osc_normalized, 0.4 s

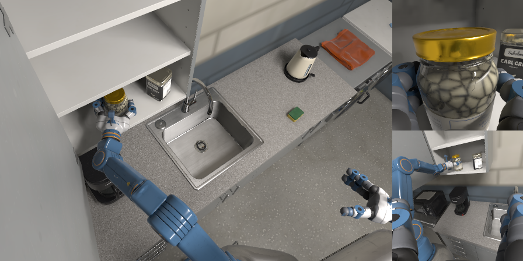R 263 -109 1718, 32 94 -12, 90 -35 -28, 115, tips 0 -72 116, 15 70 117, -15 70 117. L 500 627 1597, 99 15 0, 15 -99 0, 74, tips 0 49 116, 16 -48 117, -15 -47 117. Camera -74 383 2486, 51 -4 -86, 13 -98 12

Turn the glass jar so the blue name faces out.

[0.000, 0.000, 0.000, 0.000, 0.000, 0.000, -1.00, 0.000, 0.000, 0.000, 0.000, 0.000, 0.000, 0.000, 0.000, 0.000, -0.003, 0.011, -0.040, 0.000, 0.002, -0.065, -0.04, 0.000, 0.000, 0.000, 0.000, 0.000, 0.000, 0.000, 0.000, 0.000]
